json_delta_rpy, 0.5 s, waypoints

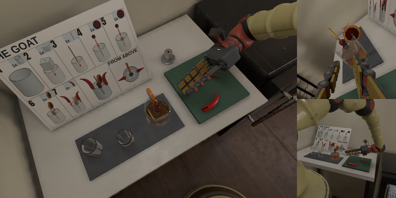R 616 126 79, -44 86 -27, 78 22 -59, 29. Camera 366 274 610, 41 -3 -91, -21 -97 -7

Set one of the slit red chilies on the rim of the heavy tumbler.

{"arm": {"position": {"x": -6.8, "y": -31.2, "z": -6.0}, "rotation": {"roll": 6.8, "pitch": -35.2, "yaw": 15.2}}}
